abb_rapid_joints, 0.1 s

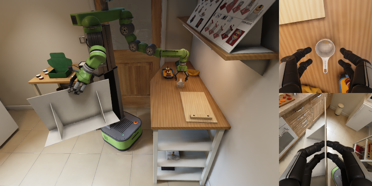R joints 37 17 93 5 78 141 -87, 363 -625 1236, -44 -53 -72, -87 45 20, 0, tips 18 -6 145, 18 8 146, -18 8 146, -18 -5 146. L joints 13 25 44 25 38 -114 46, 620 317 947, 1 0 -100, -94 -35 -1, 75, tips 19 46 147, 18 -45 147, -18 -45 147, -18 45 147. Torso joints 809. Base. Camera 1091 -955 1662, -52 66 -55, 81 59 -5
T_ROB_R: MoveAbsJ [37.0,17.2,92.6,5.0,78.3,141.3,-87.4], vmax, fine, tool0;
T_ROB_R: g_MoveTo 0.0;
T_ROB_R: Set_thumb [18.4,-5.6,145.4];
T_ROB_R: Set_index [18.4,7.6,145.6];
T_ROB_R: Set_middle [-18.4,8.0,145.7];
T_ROB_R: Set_ring [-18.4,-5.2,145.7];
T_ROB_L: MoveAbsJ [12.7,24.9,43.9,25.2,37.8,-114.3,45.5], vmax, fine, tool0;
T_ROB_L: g_MoveTo 74.9;
T_ROB_L: Set_thumb [18.8,45.7,146.5];
T_ROB_L: Set_index [18.4,-45.3,146.7];
T_ROB_L: Set_middle [-18.4,-45.5,146.6];
T_ROB_L: Set_ring [-18.4,45.3,146.6];
Set_torso [808.5];
Set_base [0.0,0.0,0.0];

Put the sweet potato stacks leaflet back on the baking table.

T_ROB_R: MoveAbsJ [37.0,17.2,92.8,4.9,78.1,141.4,-87.5], vmax, fine, tool0;
T_ROB_R: Set_thumb [18.4,6.6,139.3];
T_ROB_R: Set_index [19.4,-16.2,131.6];
T_ROB_R: Set_middle [-18.4,-15.0,132.6];
T_ROB_R: Set_ring [-17.4,12.9,136.6];
T_ROB_L: MoveAbsJ [15.4,19.0,53.8,27.9,44.1,-125.3,49.1], vmax, fine, tool0;
T_ROB_L: g_MoveTo 75.3;
T_ROB_L: Set_thumb [18.8,45.9,146.5];
T_ROB_L: Set_index [18.4,-45.6,146.7];
T_ROB_L: Set_middle [-18.4,-45.8,146.6];
T_ROB_L: Set_ring [-18.4,45.7,146.6];
Set_base [-0.2,0.1,0.0];
